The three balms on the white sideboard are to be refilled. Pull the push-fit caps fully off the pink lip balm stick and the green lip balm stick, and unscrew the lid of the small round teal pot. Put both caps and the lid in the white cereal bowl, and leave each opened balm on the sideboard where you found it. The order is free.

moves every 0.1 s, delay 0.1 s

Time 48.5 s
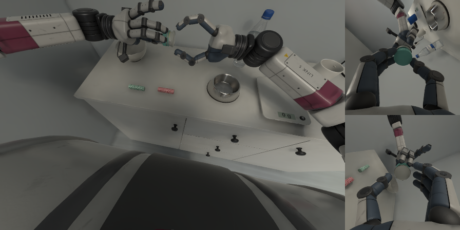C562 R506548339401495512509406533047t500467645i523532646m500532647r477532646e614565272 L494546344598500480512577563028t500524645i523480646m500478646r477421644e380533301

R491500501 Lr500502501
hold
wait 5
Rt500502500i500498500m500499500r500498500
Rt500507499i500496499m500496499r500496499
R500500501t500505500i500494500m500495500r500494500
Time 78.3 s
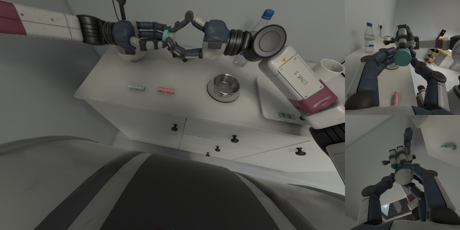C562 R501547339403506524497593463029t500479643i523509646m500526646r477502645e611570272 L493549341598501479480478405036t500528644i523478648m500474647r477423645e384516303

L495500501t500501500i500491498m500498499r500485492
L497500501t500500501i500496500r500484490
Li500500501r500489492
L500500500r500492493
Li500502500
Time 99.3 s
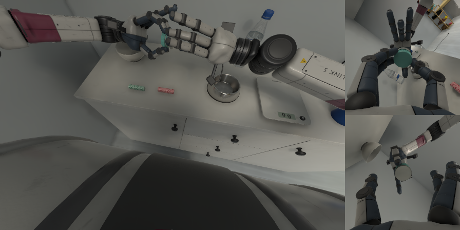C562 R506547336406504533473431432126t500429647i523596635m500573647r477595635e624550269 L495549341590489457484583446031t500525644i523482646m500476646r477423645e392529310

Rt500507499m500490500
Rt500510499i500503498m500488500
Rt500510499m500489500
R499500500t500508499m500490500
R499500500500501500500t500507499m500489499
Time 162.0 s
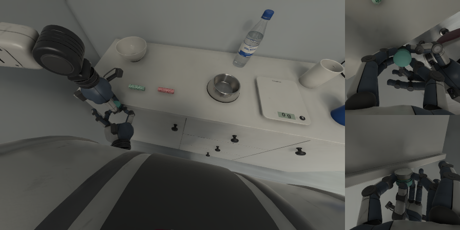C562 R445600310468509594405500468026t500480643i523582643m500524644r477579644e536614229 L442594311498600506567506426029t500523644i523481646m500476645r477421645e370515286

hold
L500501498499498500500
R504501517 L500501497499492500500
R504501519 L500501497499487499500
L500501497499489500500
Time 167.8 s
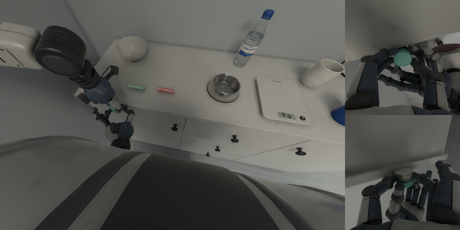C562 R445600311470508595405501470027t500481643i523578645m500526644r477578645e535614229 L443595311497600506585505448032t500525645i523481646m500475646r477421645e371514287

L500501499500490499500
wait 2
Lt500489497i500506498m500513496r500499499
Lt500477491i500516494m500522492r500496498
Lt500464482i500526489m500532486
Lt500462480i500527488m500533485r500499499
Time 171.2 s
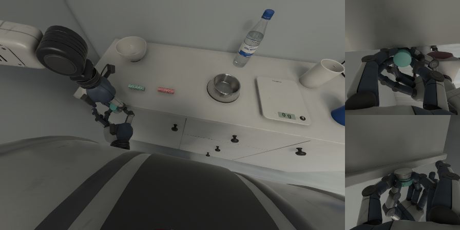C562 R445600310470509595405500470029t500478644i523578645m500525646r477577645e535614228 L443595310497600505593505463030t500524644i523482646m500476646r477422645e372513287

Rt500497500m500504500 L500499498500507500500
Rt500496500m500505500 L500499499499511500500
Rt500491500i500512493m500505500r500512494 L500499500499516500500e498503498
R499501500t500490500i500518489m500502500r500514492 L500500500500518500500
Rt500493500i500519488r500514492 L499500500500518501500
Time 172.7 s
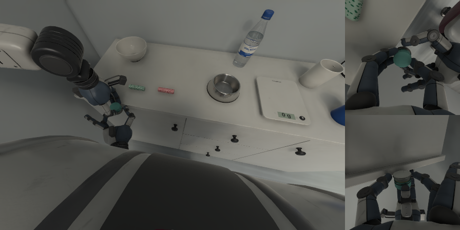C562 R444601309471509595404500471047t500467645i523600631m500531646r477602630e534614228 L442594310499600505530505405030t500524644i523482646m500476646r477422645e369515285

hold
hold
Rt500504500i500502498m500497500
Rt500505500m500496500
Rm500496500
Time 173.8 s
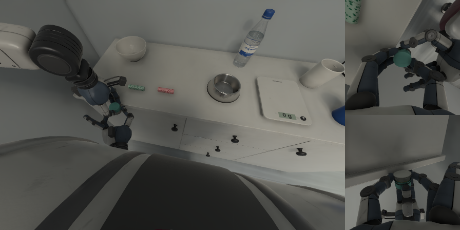C562 R444600308471509595404500471035t500473645i523599632m500526646r477602630e534614227 L442594310499600505527506404030t500524644i523482646m500476646r477422645e369515285

Rt500535483i500496503m500451471
R500500500i500494504m500452470r500494505
Rt500536482i500494504m500451469r500494505
Rt500536481i500493504m500450468r500493505
Ri500493504m500450467r500493505
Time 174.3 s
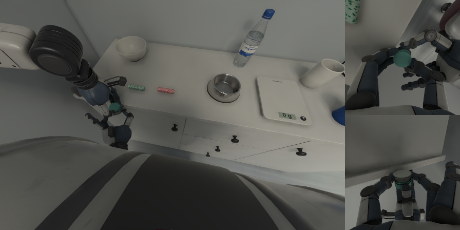C562 R444600308471509595404500471029t500476644i523593637m500523645r477595635e534614227 L442594310498600505527505404030t500524644i523482646m500476646r477422645e369515285

Rt500537480i500493504m500449465
R500501500i500493504r500496503
R500502502i500493504
R501503504i500493503r500499500 L500498501
R502504506 L501497501
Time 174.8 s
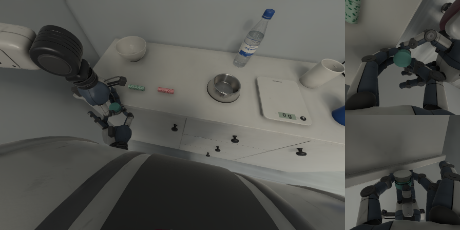C562 R444600309471509595404500471029t500476644i523584642m500523645r477588641e534614228 L442594310498600505527505404030t500524644i523482646m500476646r477422645e369515285

R502505507 L501497501
R502506507 L501497500
R503507507e501499500 L500496499
R503507507
R502507507 L501496499
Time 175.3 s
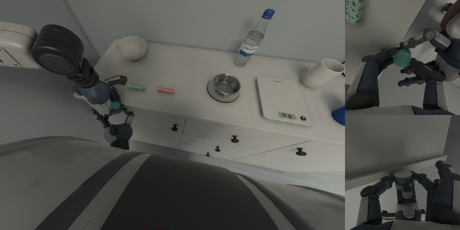C562 R444601310471508595404500470029t500478643i523578645m500524645r477583644e534614228 L442594311498600506527506404030t500524644i523482646m500476646r477422645e370514286

hold
hold
R502508507 L500495499500497499500
R502510507 L501494499500493499500
R502512508 L501494499499491499500
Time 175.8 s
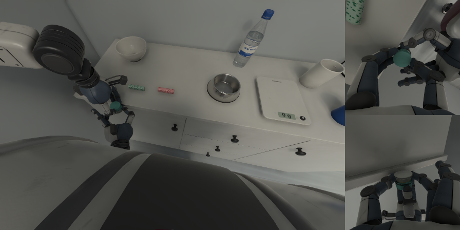C562 R445601311471507595404500471029t500478643i523578645m500525645r477583644e535614229 L442595312498600506529506404030t500524644i523482646m500476646r477422645e370514286

R502513508 L501493499499490499500t500464480i500529485m500531487
R502515509 L501493499500490499500
R503515509 L501492499500491499500
R503515509 L501491500500494499500
hold
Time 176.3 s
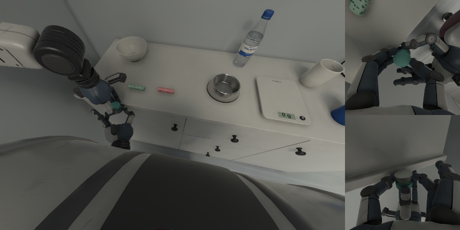C562 R444602311470506595405500470029t500478643i523578645m500525645r477583644e535614229 L442595311498600506542506410031t500523644i523482647m500474647r477422645e370514286

L501492500500498499500
hold
L501491501500499499500
R503512508 L501492501500502499500
R503509506 L501494501500505499500
R503507505 L501495501500507499500
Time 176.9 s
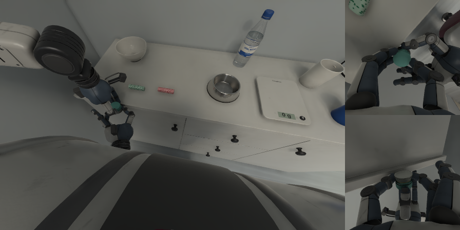C562 R444602311470507595405500469029t500478643i523578645m500525645r477583644e535614229 L442595311498600505542506409031t500523644i523482647m500474647r477422645e370514286

R502504504 L501496500500507500500
R502502503 L501497500500507500500
R502500502 L500498500500507499500
L500498500500505499500
R501501502
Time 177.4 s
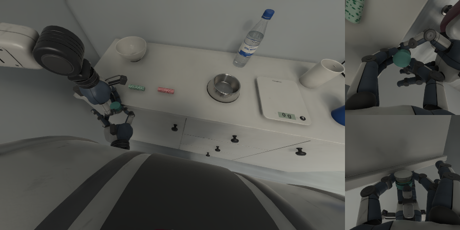C562 R444601311470508595405500470028t500478643i523578645m500524645r477583644e535614229 L442595311499600505530506405030t500523644i523481647m500475647r477422645e370514286

hold
hold
R501504503 L500498500500495500500
R501506504 L501496499500490500500
R502508505 L501496499500487499500
R502510507 L501495499500487499500e498501498
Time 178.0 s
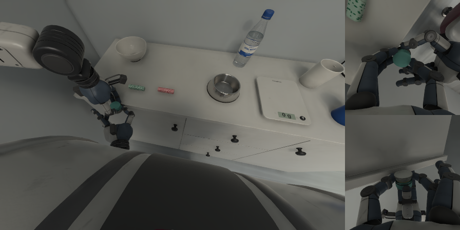C562 R444601311471508595404500471029t500478643i523578645m500524645r477583644e534614229 L442595311499600506533506406030t500523644i523481647m500475647r477422645e370514286

R502512508 L501493500500487499500e498501498
R503514509 L501493500500488499500e499500498
L501493500500492499500
hold
L500493501
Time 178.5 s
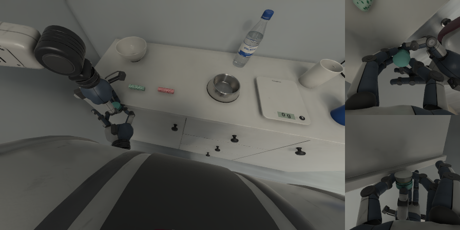C562 R444602311470507595405500469029t500478643i523578645m500525645r477583644e535614230 L443595311498600505552505415032t500523644i523482647m500473647r477422645e370514287

hold
L500493501501497500500
L500493501501493500500
L501493501500490499500
hold
R504513509
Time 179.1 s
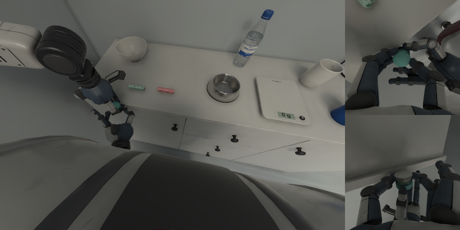C562 R444602311470507595405500469029t500478643i523578645m500525645r477583644e535614230 L443595311497600505557506418032t500523644i523482647m500473647r477422645e371514287

hold
hold
L500493501501493499500
L500493501501489499500
L500493501501491499500
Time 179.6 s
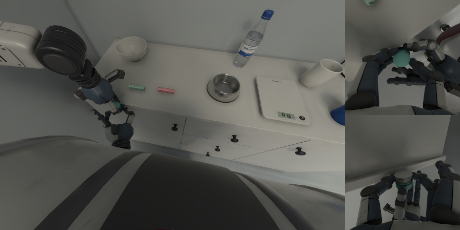C562 R444602311469506595405500469028t500478643i523578645m500525644r477583644e535614230 L443595311498600505563505422032t500523644i523483646m500473647r477422645e371514287

hold
hold
L500492502500493499500
L500492502500489499500
L500493502501491500500
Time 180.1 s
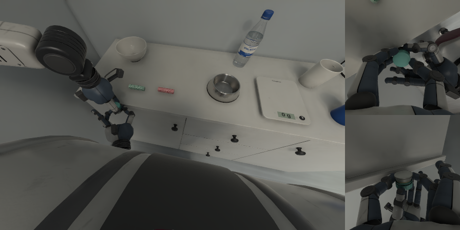C562 R444602311469507595405500469029t500478643i523578645m500525644r477583644e536614230 L443595311498600504569505428032t500523644i523484646m500473647r477422645e371514287

L499493501501495500500
hold
hold
R504509507 L499494501501503500500
R503507505 L499496501501508500500
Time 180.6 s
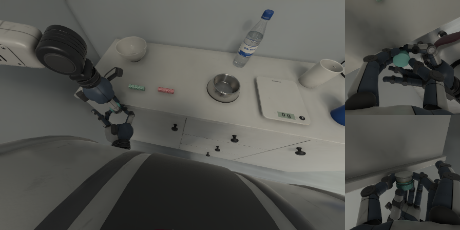C562 R445604312470508595405501470027t500480642i523578645m500526645r477583644e535614230 L443594311498600505572505430008t500511639i523496641m500485644r477422645e371514287

R500497503t500531484r500506496 L499502500500510500500t500486494i500508498m500516494r500501501
R499495501m500445464 L499504500499511501500t500488495i500502503m500519493r500500501
R499494500 L500503500500509501500t500514511i500483514m500495505r500475484
L500502500500505500500t500512509i500486512m500497504
R500500500500500500500 L500500500500500500500t500509507m500498503
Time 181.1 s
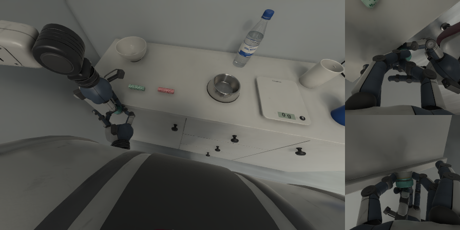C562 R444603311471509595404501471027t500480642i523578645m500525645r477584643e535614229 L443594311498600506558506419000t500504640i523502642m500490644r477410639e371514286

Lt500502504m500499503
Lt500498502m500501502
Lt500496500m500502501
Lt500496500m500503501
Ri500499501m500448466 Lm500503501
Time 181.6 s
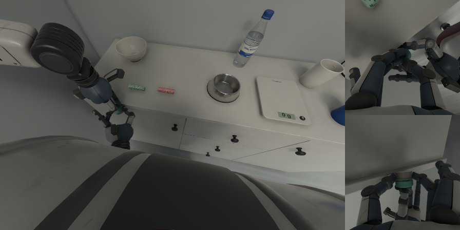C562 R444603311471509595404501471028t500479643i523578645m500525645r477584643e535614229 L443594311498600506559506419000t500508645i523498646m500492646r477398629e371513286

Rt500527487i500495502m500453474r500502499 L500499500m500504501
Rt500522491i500493503m500460481r500501500 L500495500t500496498i500501500m500501499r500501501
R500500499t500516495m500468487 L500492499t500501499i500496501m500497500
R500500497t500514495i500499501m500470488r500502499 L500490497t500513500i500484501m500486500
R499500496i500503499m500471489 L500490495t500524500i500473501m500477500r500500499
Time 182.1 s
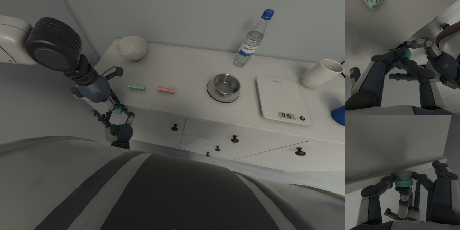C562 R444603311471509595404501471029t500478643i523572647m500525646r477584643e535614229 L443591310498600506559506420000t500508645i523496647m500491647r477398630e370513285

R499500495i500504498r500502498 L501491493t500525500i500474500m500478500r500499499e498503497
R499498496i500504498r500502498 L501494494
R499496498r500502499 L500497497
R499496499r500497502
hold
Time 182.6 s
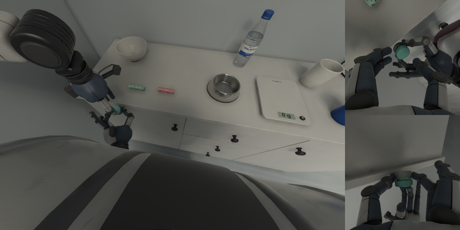C562 R444602309471509595404501471029t500478644i523576645m500525646r477588641e534614228 L443587308498600506559506420048t500533645i523468647m500468647r477397629e369513284

Ri500501500r500499500
hold
Rr500501499 L500499500
Rr500497501 L496489505e497506496
L490474512e491508489
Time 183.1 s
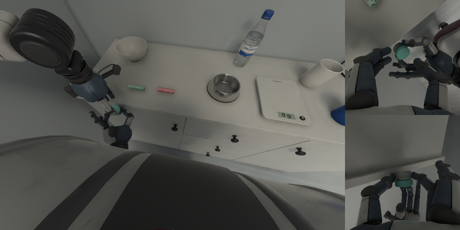C562 R444602309471509595404501471029t500478644i523578645m500525646r477585642e534614228 L443587308498600505559506419050t500535645i523467647m500467647r477397629e369513284

Rr500496502 L485463518e492509488
Rr500496502 L484458520
Re503500508 L489471514
Re507498521 L496488506
Re509496529 L499498501
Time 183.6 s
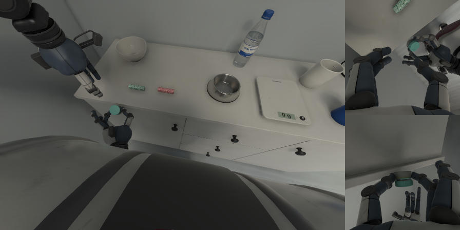C562 R444602309471509595404501471029t500478644i523577645m500525646r477579645e535614229 L436570316498600506559505420050t500535645i523467647m500467647r477397629e366516279

Re509494531
R501495501e506494527 L500496503499499499500
R502483501e501495517 L501484511496496496500e502501504
R503470501 L502475517493494493500e504499507
R505463503e498494514 L505473519491492490500
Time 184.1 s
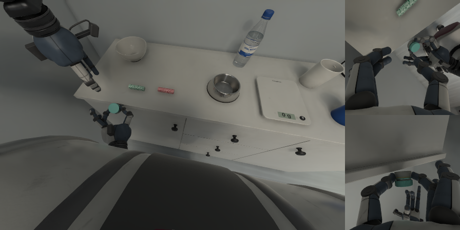C562 R444599309471509595404501471029t500478644i523577645m500525646r477579645e538611243 L436567318500600503561502421050t500535645i523467647m500467647r477397629e366515279

R507465504501499498500t500518494m500470488r500499500e502491524 L508474520490490489500
R508475504503497492500t500522491m500464483e508492524 L510474521490490489500
R509483505504494488500t500526489m500459479 L510475520490490489500
R510486506505493486500t500529486m500455475 L510474520491490489500
R511488507506493485500t500533483m500451470 L510476519491490489500
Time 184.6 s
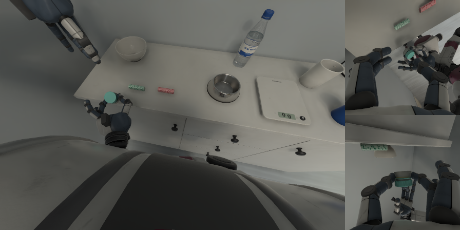C562 R448582311466509594407514465028t500478644i523577645m500524646r477578645e541608253 L441551329523596485572473437050t500535645i523467647m500467647r477397629e370511284

R511489508506493485500t500533482m500451469e522487529 L510479516490490488500
R512489508506493485500t500528487i500497501m500457477r500497501e522484530 L511483514490490488500
R512488508506493485500t500522491i500495502m500465484r500495502 L515488511490490489500
R512487507506493485500t500518494i500496501m500470488r500496502 L519492507490490489500
R512488507505493485500t500516494i500499500m500473489r500499500 L521497504490490489500
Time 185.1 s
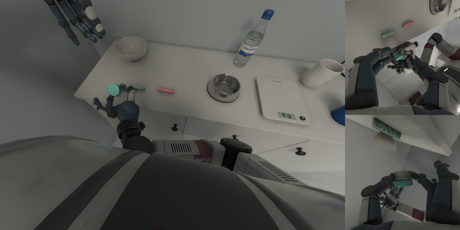C562 R455576315456510589421543457028t500478644i523574646m500524646r477575646e552601267 L449541337546585475574447458050t500535645i523467647m500467647r477397629e374509289

R512488508505493485500t500518494i500502499m500470488r500502499 L521501502490490488500
R512488508506493485500t500517494i500503499m500473489r500503499 L522503500490490488500
R512490507506493485500i500503499 L521504499491491489500
R511492506506493485500 L518503499493492491500
R510493505507493486500 L513502499495494493500
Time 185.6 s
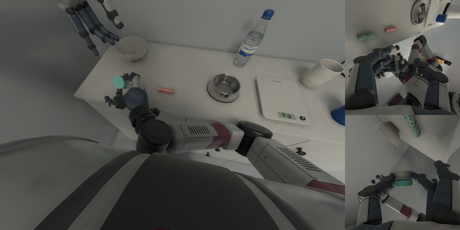C562 R461570319448514584443568454029t500477644i523576646m500524646r477577646e564591278 L461542337567568471566427482050t500535645i523467647m500467647r477397629e375512291

R509494505509494486500 L506501499
R508496504510493487500 L501501500499500499500
R507497504510493487500 L500500500
R508496504510493488500
R508496503510493488500
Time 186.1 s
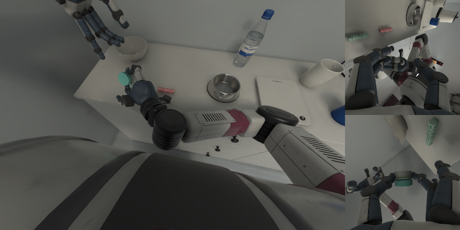C562 R465568321441514580468587462029t500477644i523577645m500524646r477577646e575580285 L463542337571564471563424487050t500535645i523467647m500467647r477397629e374513291

R508497503510493487500
R508497504510492487500
R508497504510492487500
R508497503510493488500
R507497503510493488500
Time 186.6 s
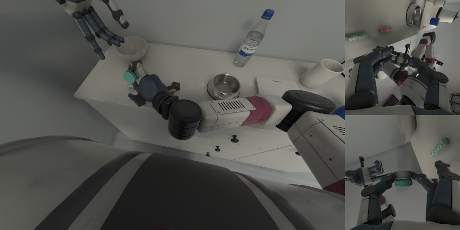C562 R469566323434514574495597477029t500477644i523577645m500524646r477577646e586567290 L463542337571564471563424487050t500535645i523467647m500467647r477397629e374513291

R507498503510493487500
R508498504510493487500
R508497503510493487500
R508497503510493487500
R507497503510492487500
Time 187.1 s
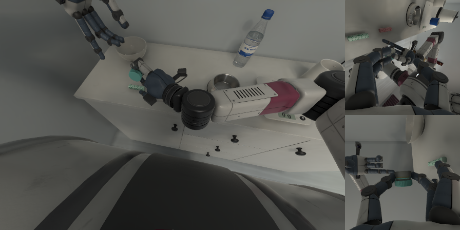C562 R473565324428516568520598497029t500477644i523577645m500524646r477577646e594553291 L463542337571564471563424487050t500535645i523467647m500467647r477397629e374513291

R507498503509492487500
R506498503509493488500
R506498503510493488500
R506498503510493487500
R506498503510493487500
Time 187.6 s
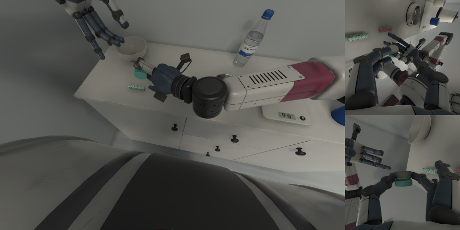C562 R477564326424522561541589519029t500477644i523577645m500524646r477577646e599538291 L463542337571564471563424487050t500535645i523467647m500467647r477397629e374513291

R506498503511492489500
R507498502512492490500
R507499502513492491500
R506499502513491492500
R506499503513491492500
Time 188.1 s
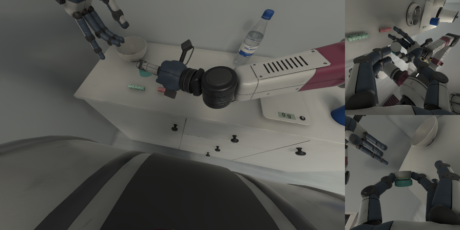C562 R480563327420524555552573545029t500477644i523577645m500524646r477577646e602526290 L463542337571564471563424487050t500535645i523467647m500467647r477397629e374513291

R506499503513492491500
R505500502513492491500
R505500502513491492500
R505500502513491492500
R505500502512492491500
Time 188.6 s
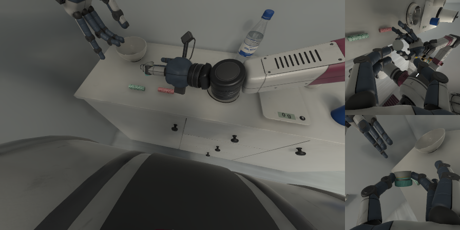C562 R483563328415524547553550569029t500477644i523577645m500524646r477577646e605522287 L463542337571564471563424487050t500535645i523467647m500467647r477397629e374513291

R504499502512492491500
R505499502513492492500 L503503499
R505500502513492492500 L511511496
R505500502513491492500t500518493i500501500m500472489r500501500 L518517493
R504499502513491491500m500473489 L521519491
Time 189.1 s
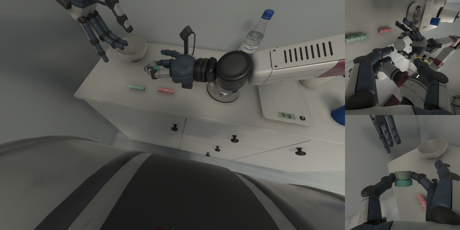C562 R485563329413527540546523585029t500477644i523577645m500524646r477577646e607517285 L466545336571564471563424487050t500535645i523467647m500467647r477397629e374513291

R505499502513492492500 L522519491
R504500501511493493500 L520518491
R503500501508495495500 L516515493
R501500501504497497500 L508508497
L502502499
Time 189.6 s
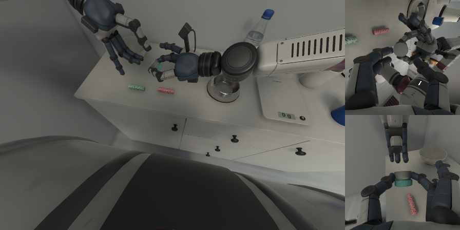C562 R488563330411531535537500593029t500477644i523578645m500524646r477578645e608515284 L477554332571564471563424487050t500535645i523467647m500467647r477397629e377514295

R500500500500500500500
hold
L502502500
L507508498500499500500
L511513496
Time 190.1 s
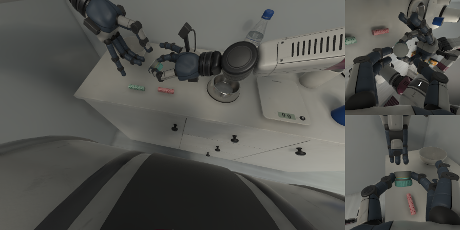C562 R488563330411531534536500593029t500477644i523578645m500524646r477578645e608515284 L477554332571564471563424487050t500535645i523467647m500467647r477397629e377514295

L511512496
L510510496
L509509496
L508507497
hold
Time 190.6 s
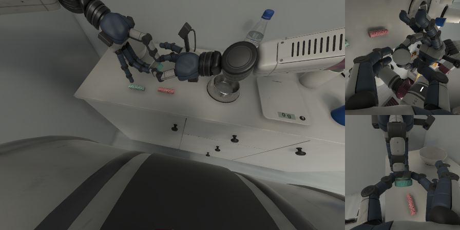C562 R488563330411531534536500593029t500477644i523578645m500524646r477578645e608515284 L483561330571564471563424487050t500535645i523467647m500467647r477397629e379515297

L501501499
Lt500497500i500503500m500503500
Lt500495500i500505500m500505500
Lt500495500i500505500m500505500
Lt500494500i500505500m500506500
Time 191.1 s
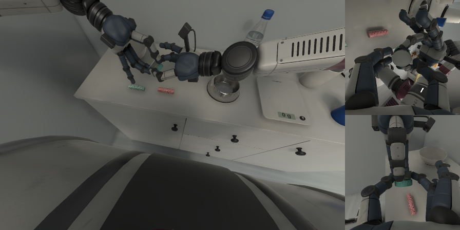C562 R488563330411531534536500593029t500477644i523578645m500524646r477578645e608515284 L484561329571564471563424487044t500532645i523470647m500470647r477397629e379515298

Lt500494500i500506500m500506500
Lt500494500i500506500m500506500
Lt500494500i500506500m500501500
Lt500494500i500506500
Lt500494500i500502500
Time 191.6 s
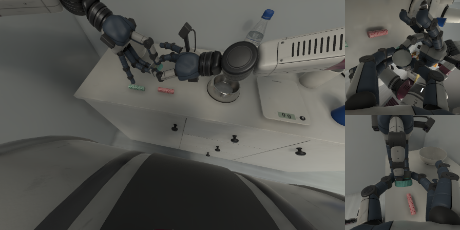C562 R488563330411531534536500593029t500477644i523578645m500524646r477578645e608515284 L484561329571564471563424487032t500525645i523477647m500475647r477397629e379515298

Lt500495498i500504498m500506498r500501501
Lt500481492i500517494m500519494r500505504
Lt500468483i500528488m500529489r500506505
R500500499 Lr500506505
Rt500519493m500471488 Lt500475488i500522491m500522492r500506505
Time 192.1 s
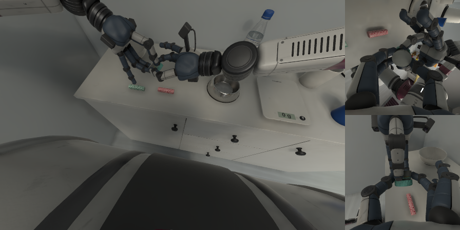C562 R488563330411531535536500593029t500477644i523578645m500524646r477578645e608515284 L484561329571564471563424487025t500520644i523479646m500478646r477402633e379515298

Rt500523490m500465484 Lt500474487i500524490m500524491r500506505
Rt500527488m500460480 Lt500470484i500527488m500527489r500507505
Rt500530485m500455475 Lt500467481i500530486m500530487r500507504
Rt500533483m500451470 Lt500466480i500531485m500531486r500506504
Rt500535480m500448465 Lr500506504
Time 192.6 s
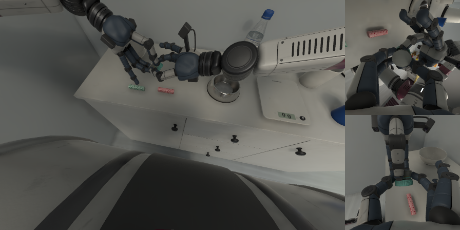C562 R487563330411531535536500593028t500478644i523578645m500524646r477578645e608515284 L484561329571564471563424487024t500520644i523479646m500478646r477412640e380515298

Rt500529486m500450469 Lr500506504
Rt500526489m500456476 Lt500467481r500503502
Rt500506501i500499500m500480495r500498500
Rt500475508i500497501m500519506r500497501
Rt500454503i500497501m500539504r500497501 Lr500499499
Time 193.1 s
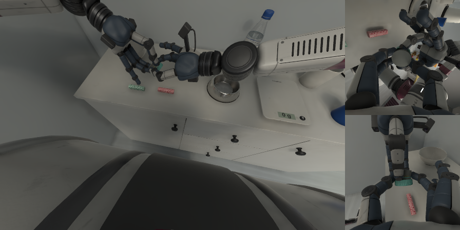C562 R488563330411531535536500593029t500478644i523577645m500524646r477577646e608515284 L484561329571564471563424487024t500519643i523479646m500478646r477416643e380515298

Rt500454500m500546499
Rt500466495m500530496
Rt500481495m500518495 Li500532485r500502501
Rt500492497
Ri500497500m500501498r500497500 L499500501t500468482i500531485m500529487r500503501
